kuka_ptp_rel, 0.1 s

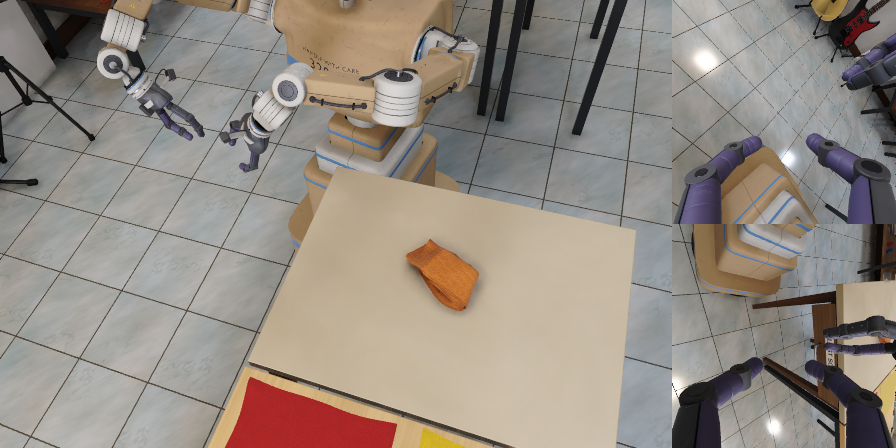R joints 139 33 -129 78 -52 66 60, 458 -208 903, -13 57 -81, 0 82 58, 43, tips 0 -30 146, 0 29 146. L joints 120 4 -93 81 -54 22 -117, 443 -89 877, 7 -58 -81, -48 -73 48, 45, tips 0 31 146, 0 -30 147. Torso joints 276. Base. Camera 1071 688 1894, -45 -37 -81, -53 85 -9

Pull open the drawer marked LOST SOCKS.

R: PTP_REL {A1 0.03, A2 0.14, A3 -0.10, A4 0.03, A5 0.01, A6 0.04, A7 -0.13}
R: GRIP(42.5)
L: PTP_REL {A1 0.04, A2 -0.22, A3 -0.03, A4 -0.17, A5 -0.02, A6 0.02, A7 0.04}
SET_base({forward 0.1, left 0.4, turn_left 0.01})
